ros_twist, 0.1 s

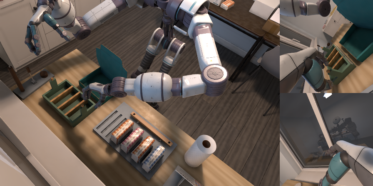R 820 -56 589, 9 82 -56, 99 -2 13, 119, tips 21 -14 152, 30 130 154, 6 130 155. L 746 61 193, 43 -10 -90, 3 99 -10, 55, tips 21 -20 153, 33 -96 155, 9 -96 155. Camera 1156 613 1230, -51 -31 -81, -64 76 11

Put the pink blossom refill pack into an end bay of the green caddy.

right_twist: {linear: {x: -0.001, y: -0.001, z: 0.000}, angular: {x: 0.00, y: 0.00, z: 0.00}}
right_gripper: {position: 0.119}
right_thumb: {thumb_x: 0.000, thumb_y: 0.000, thumb_z: 0.000}
right_index: {index_x: 0.000, index_y: 0.000, index_z: 0.000}
right_middle: {middle_x: 0.000, middle_y: 0.000, middle_z: 0.000}
left_twist: {linear: {x: -0.038, y: 0.226, z: -0.033}, angular: {x: -0.02, y: 0.09, z: -0.02}}
left_gripper: {position: 0.055}
left_thumb: {thumb_x: 0.000, thumb_y: 0.000, thumb_z: 0.000}
left_index: {index_x: 0.000, index_y: 0.000, index_z: 0.000}
left_middle: {middle_x: 0.000, middle_y: 0.000, middle_z: 0.000}
